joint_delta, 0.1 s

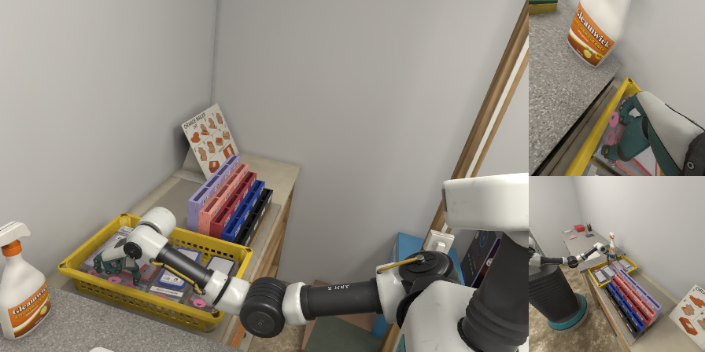R joints 57 -2 56 -3 -74 -7, 707 -225 943, 0 -10 -99, 99 10 -1, 59, tips 16 5 124, 21 42 64, 4 115 124, -10 38 59, -21 38 54. Torso joints 336. Base. Camera 244 379 1650, 18 -87 -45, -95 -27 13

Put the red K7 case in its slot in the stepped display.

R490493488478523500499t500500500i500500500m500500500r499500500l501500500 B500500500
